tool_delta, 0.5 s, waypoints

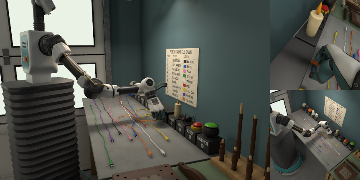R 147 401 1137, 19 96 21, 27 16 -95, 11, tips 17 28 106, 17 65 108, 7 43 70, -10 41 60, -21 40 55. Base. Camera 419, 0 19 98, 100 2 0

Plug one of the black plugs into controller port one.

R452497459500500500499t501501500i500499500m499500504r500500505l500500504 B500500500
